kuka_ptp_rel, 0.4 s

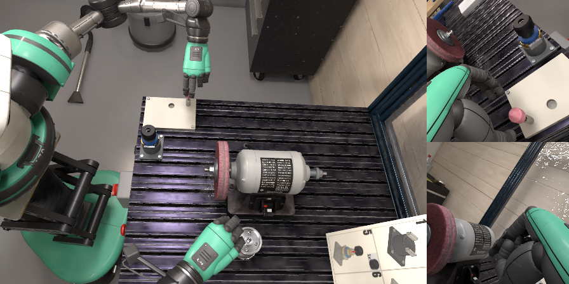R joints 75 47 -46 92 111 -41 -30, 621 -83 231, 32 62 -71, 42 58 70, 0, tips 21 44 80, 17 48 125, 6 44 75, -10 40 66, -22 39 60. L joints 64 75 -34 98 116 -94 -55, 447 334 131, -1 1 -100, -17 99 1, 54, tips 15 -12 124, 24 -81 126, 7 -81 125, -10 -40 66, -21 -39 59. Torso joints 204. Base. Camera 570 -249 893, -2 47 -88, 98 19 8

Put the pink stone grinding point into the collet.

L: PTP_REL {A1 -4.76, A2 2.62, A3 -0.54, A4 1.98, A5 0.65, A6 4.61, A7 -2.74}
L: GRIP(44.2)
L: SET_thumb({thumb_x -0.1, thumb_y -5.3, thumb_z 0.0})
L: SET_index({index_x 0.0, index_y 5.7, index_z 0.0})
L: SET_middle({middle_x 0.3, middle_y 5.7, middle_z 0.0})
